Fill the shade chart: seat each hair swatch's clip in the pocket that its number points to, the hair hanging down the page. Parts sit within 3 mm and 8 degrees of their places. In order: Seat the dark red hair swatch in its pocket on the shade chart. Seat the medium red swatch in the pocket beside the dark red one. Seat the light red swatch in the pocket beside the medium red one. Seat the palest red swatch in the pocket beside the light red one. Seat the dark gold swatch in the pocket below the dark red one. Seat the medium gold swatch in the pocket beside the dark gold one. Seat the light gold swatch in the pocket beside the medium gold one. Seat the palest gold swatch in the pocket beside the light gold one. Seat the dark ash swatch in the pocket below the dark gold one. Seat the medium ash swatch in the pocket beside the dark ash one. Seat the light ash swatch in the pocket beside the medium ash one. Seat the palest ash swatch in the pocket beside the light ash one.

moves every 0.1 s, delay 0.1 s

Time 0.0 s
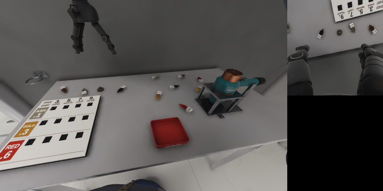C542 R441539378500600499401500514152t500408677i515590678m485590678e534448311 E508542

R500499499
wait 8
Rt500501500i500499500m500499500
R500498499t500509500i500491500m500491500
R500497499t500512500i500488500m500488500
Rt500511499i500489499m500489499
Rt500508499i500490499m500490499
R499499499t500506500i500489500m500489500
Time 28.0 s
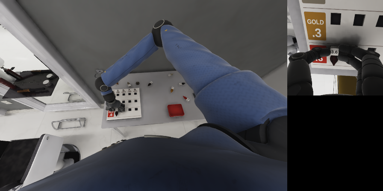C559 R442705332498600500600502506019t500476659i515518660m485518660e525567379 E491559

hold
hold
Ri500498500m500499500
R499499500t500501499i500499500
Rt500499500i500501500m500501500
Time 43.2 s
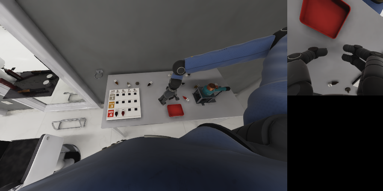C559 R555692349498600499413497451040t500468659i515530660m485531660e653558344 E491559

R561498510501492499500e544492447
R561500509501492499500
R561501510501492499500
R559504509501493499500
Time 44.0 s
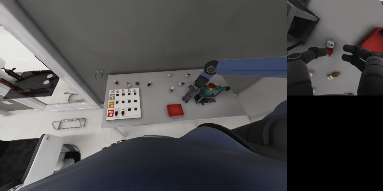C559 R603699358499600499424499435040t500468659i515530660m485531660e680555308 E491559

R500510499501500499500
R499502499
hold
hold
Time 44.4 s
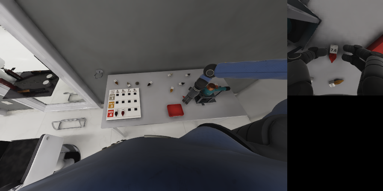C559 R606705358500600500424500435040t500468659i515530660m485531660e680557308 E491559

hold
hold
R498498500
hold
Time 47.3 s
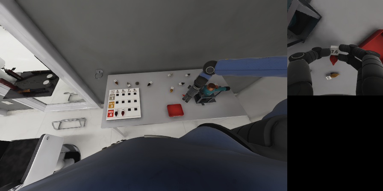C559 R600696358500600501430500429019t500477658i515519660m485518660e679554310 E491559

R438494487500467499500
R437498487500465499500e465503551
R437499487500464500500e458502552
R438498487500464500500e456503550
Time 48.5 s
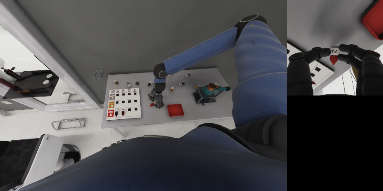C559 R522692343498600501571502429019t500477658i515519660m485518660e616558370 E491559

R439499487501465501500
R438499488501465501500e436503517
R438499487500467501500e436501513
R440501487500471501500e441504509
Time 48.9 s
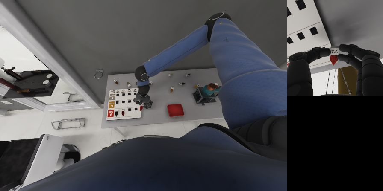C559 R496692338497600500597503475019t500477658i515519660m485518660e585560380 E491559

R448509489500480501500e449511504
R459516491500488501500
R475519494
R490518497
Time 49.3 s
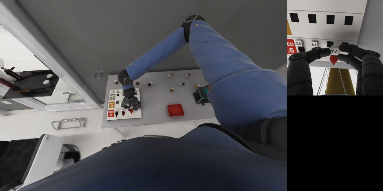C559 R474696334496600498600504508019t500477658i515519660m485518660e561564383 E491559

R498513499
R500507499
R499503499500500500500
hold
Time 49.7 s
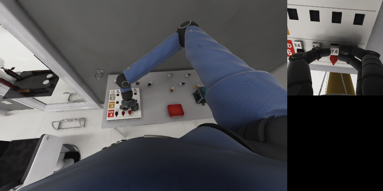C559 R471702333496600499600504509019t500477658i515519660m485518660e558569382 E491559

R499499499
Rt500503499m500497498
hold
hold
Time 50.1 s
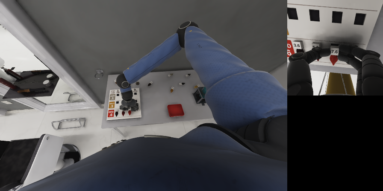C559 R471703333496600498600504509019t500477658i515519660m485518660e558570382 E491559

R499501500500500501500
R499503502499500501500
R500503501
R500503500
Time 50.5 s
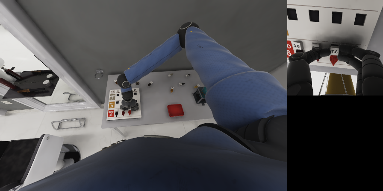C559 R471704334495600498599505509019t500476659i515519660m485518659e560570382 E491559

R499503499
R499503498
hold
hold
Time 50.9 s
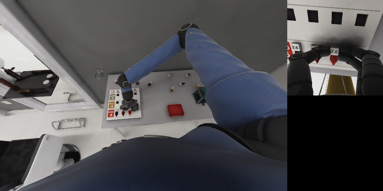C559 R471705334495600497599505509019t500476659i515518660m485517659e560572382 E491559

hold
Rt500502499i500498500m500499500
R500498499t500501500i500499500
Rt500499500i500501500m500501500
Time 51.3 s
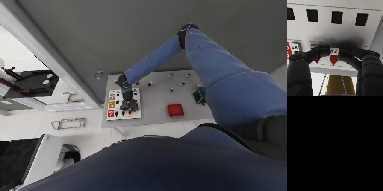C559 R471705334495600497599505509019t500476659i515519660m485518659e560572382 E491559

Rt500498500i500502500m500502500
Rt500497500i500504500m500504500
R499497499t500496500i500505500m500505500
R499488499t500492500i500510499m500511500
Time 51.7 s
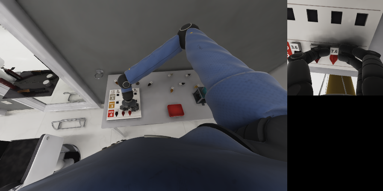C559 R471705334495600497599505509024t500474659i515521660m485520659e560572382 E491559

R501477500t500494500i500508500
R506462502500502500500t500497500i500506500m500507501
R514451506500505500500e524463503
R529452513500510500500e541460500
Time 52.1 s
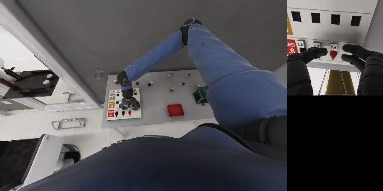C559 R472696334495600498600506508040t500467659i515530660m485530659e563565383 E491559

R542461519500514500500e557466495
R551473524499520499500e568477491
R556485526499525499500e572486486
R557493527500527499500
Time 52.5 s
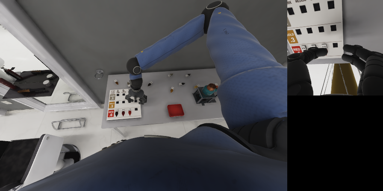C559 R489679343494600499599506487041t500467659i515531660m485531660e585550381 E491559

R557496527500528499500
R558499526500529499500
R558499526500528499500e565496470
R557500526500528499500e559496469
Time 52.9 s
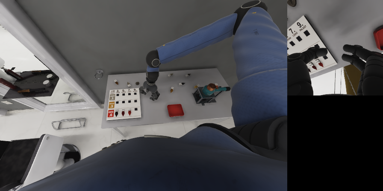C559 R514677355494600501584505447041t500467659i515531660m485531660e615548370 E491559

R557500527500529499500
R558501527500529499500
R558501527500528499500e548498464
R558501526500528499500e544499464
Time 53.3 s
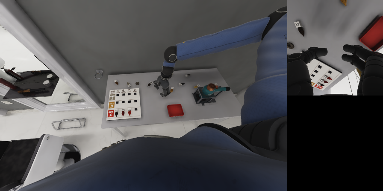C559 R543678368496600502549504413041t500467659i515531660m485531660e645547352 E491559

R558501526500528499500e540500464
R558501526500528499500
R558501526500529499500
R558500525500529499500
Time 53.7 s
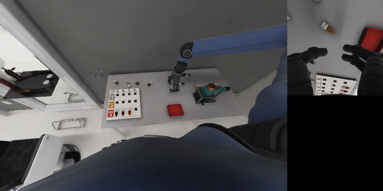C559 R566679378498600502514503401041t500467659i515531660m485531660e657547340 E491559

R559501524500528499500e524502471
R559502524500528499500e521501474
R558502523500528500500
R560502522500529499500
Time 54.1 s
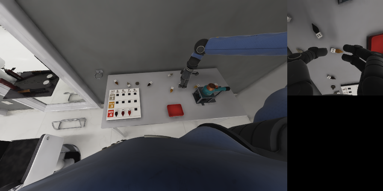C559 R591681389499600502471502404041t500467659i515531660m485531660e668548327 E491559

R560503519500528499500e514502480
R560503519500528500500e512502484
R560503517500528500500e510504486
R562503514500529499500e508504487
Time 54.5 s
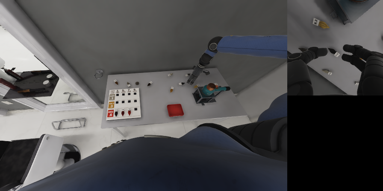C559 R618682399499600501433500426041t500467659i515531660m485531660e674549318 E491559

R562504511500529499500e507506489
R562505509500528499500e505506488
R563507507501528499500e505506491
R563508504501527500500e505506494
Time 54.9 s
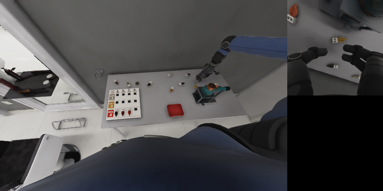C559 R646685404500600500408500461041t500467659i515531660m485531660e678550312 E491559

R563508501500525500500
R562511500500520499500
R559516499501515499500
R550524497501510499500
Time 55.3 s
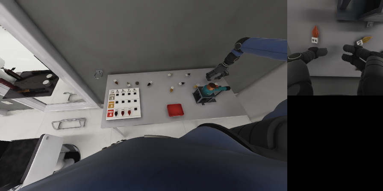C559 R674689406499600500400499498041t500467659i515531660m485531660e679552309 E491559

R538528497500506499500
R521526498e489511516
R507520499501500499500
R500510499
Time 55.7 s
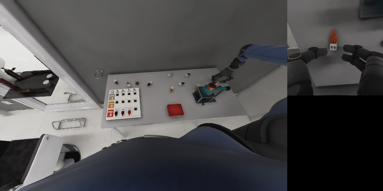C559 R691701405499600499400499509041t500467659i515531660m485531660e677558312 E491559

hold
hold
hold
hold
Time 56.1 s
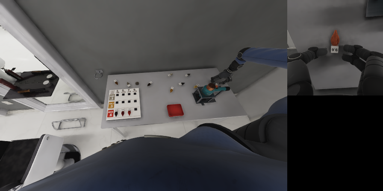C559 R692705405500600500400500508041t500467659i515531660m485531660e677559312 E491559

hold
R498498500
R498497500
hold
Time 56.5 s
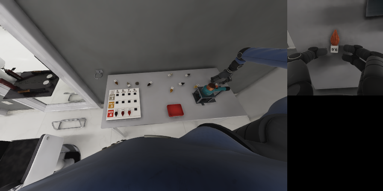C559 R692705405500600500400500508041t500467659i515531660m485531660e677559312 E491559

hold
hold
R500503497t500507500i500495500m500495500
R501508497
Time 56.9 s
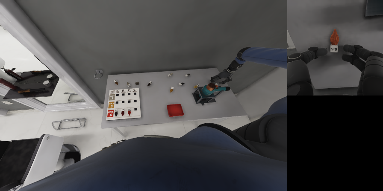C559 R692705405500600500400500508040t500468659i515531660m485530660e677559312 E491559

R500509498i500495500m500495500
R499506498t500503500i500495500m500495500
R499502498i500495500m500495500
Rt500502500i500495500m500495500
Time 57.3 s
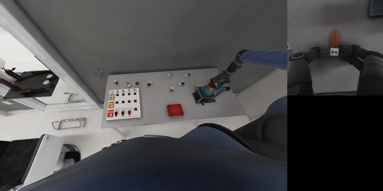C559 R692709404500600500400500508026t500475659i515523660m485523660e676561313 E491559

Rt500503499i500495500m500495500
Rt500504499i500495500m500495500
Rt500499500i500495500m500498500
Rt500500499i500499499m500499499
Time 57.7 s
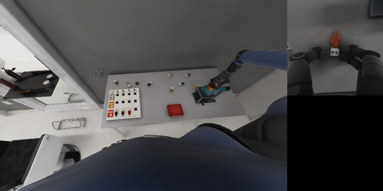C559 R692709404500600500400500508020t500477659i515519660m485519661e676561313 E491559

Rt500502498i500499499m500498499
Rt500504498
Rt500504499i500498499m500497499
R500498498
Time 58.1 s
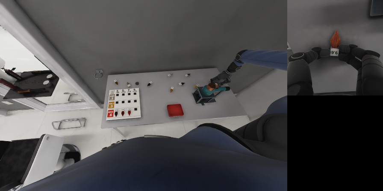C559 R692709404500600500400500508020t500476658i515519660m485519660e676561313 E491559

Ri500497499
hold
hold
R499487499
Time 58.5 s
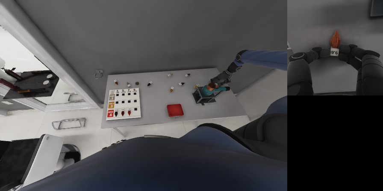C559 R692709404500600500400500508019t500477659i515518660m485519660e676561313 E491559

R496476499
R484465499
R470460498499499500500
R454466498
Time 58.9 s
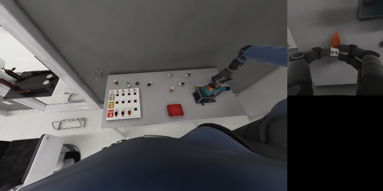C559 R688698404500600501400500508019t500477659i515518660m485519660e678557309 E491559

R442477498499499500500e498493504
R437487498e495495508
R436492498500498501500e494497513
R436496496
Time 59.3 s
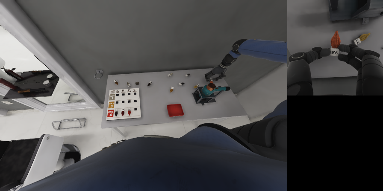C559 R664689404500600500400500507019t500477659i515518660m485519660e680553308 E491559

R435497495499498502500
R435498494499498502500
R436498493500498501500e489503519
R436498492500498501500e488501519
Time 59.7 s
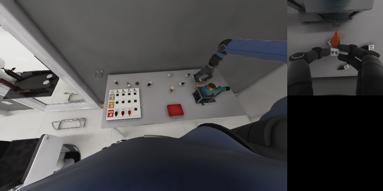C559 R636689402499600500400499504019t500477659i515518660m485519660e677553313 E491559

R436498490500498502500e487502520
R437498487499498502500e486503521
R438499483499498501500e486504520
R439499481500498501500e485504521
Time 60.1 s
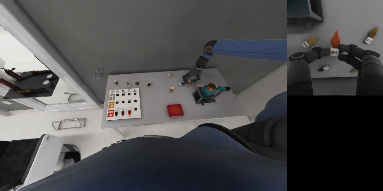C559 R609689398498600500400498501019t500477659i515518660m485519660e671553322 E491559

R440499479500498502500
R441499477
R440497476499498501500
R441499473499498501500e478504525
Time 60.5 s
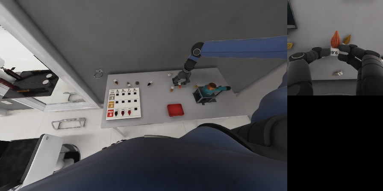C559 R583688389497600500400497498019t500477659i515518660m485519660e665554331 E491559

R442500472500498501500e478504524
R444499471500498501500e476507524
R444499469499498501500e474509525
R444499469499498501500e471510526
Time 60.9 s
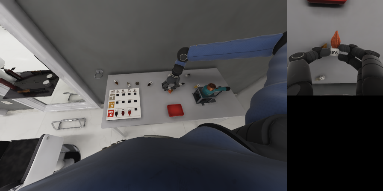C559 R558689377497600500400497495019t500477659i515518660m485519660e654558343 E491559

R444499469500498501500e466511527
R444499469500498501500e465510527
R445500468499498501500e461511527
R444500467499498501500e456510528
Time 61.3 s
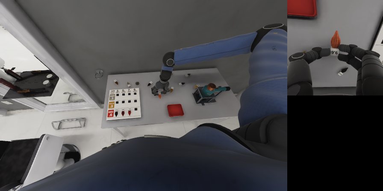C559 R534689364496600499400496492019t500477659i515518660m485519660e638562356 E491559

R445500467e455513526
R445500467500498501500e451514524
R445502466e447514523
R445504467499499501500e445514521
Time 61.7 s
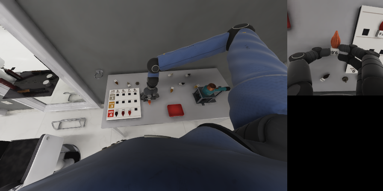C559 R510690350495600499401495489019t500477659i515518660m485519660e616567369 E491559

R446507468499499501500
R452512471500499501500
R461517476
R477518485
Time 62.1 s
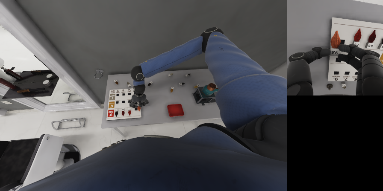C559 R489695338494600498401494488019t500477659i515518660m485519660e590574377 E491559

R490517493
R497513497e500508498
R499508498e503503499
Re503501499
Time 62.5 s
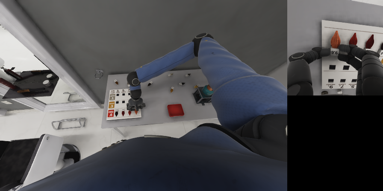C559 R484702335494600498401494488019t500477659i515518660m485519660e582581378 E491559

hold
hold
hold
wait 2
R500500499
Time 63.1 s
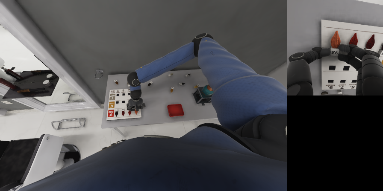C559 R484702335494600498401493488019t500477659i515518660m485519660e582581378 E491559

hold
hold
hold
R499501499501500499500
R498503500501500498500
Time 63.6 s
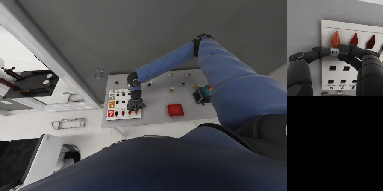C559 R484703335494600498401493488019t500477659i515518660m485519660e582582377 E491559

R498504499
R499504499
R500504499501500500500
R500503499
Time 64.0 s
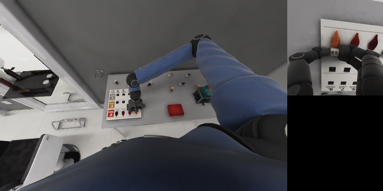C559 R484705335495600499401495488019t500477659i515518660m485519660e580583378 E491559

R499502499
hold
hold
R499500499t500502499i500498499m500498499
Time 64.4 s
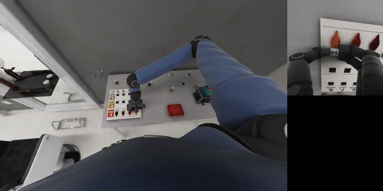C559 R484706335495600500401495488019t500477659i515518660m485518660e580584377 E491559

R499499499t500501500i500499500m500499500
Rt500499500i500501500m500501500
Rt500498500i500502500m500502500
Rt500496500i500504500m500504500
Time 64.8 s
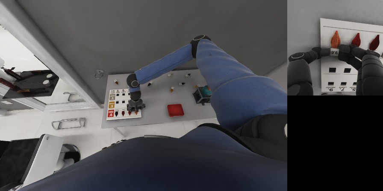C559 R484705335495600500401495488021t500476659i515519660m485519660e580584377 E491559

R499498499t500495500i500505500m500505500
R500489499t500492500i500510500m500512500
R501479501t500495500i500509500m500510500
R507471514500503499500m500506500
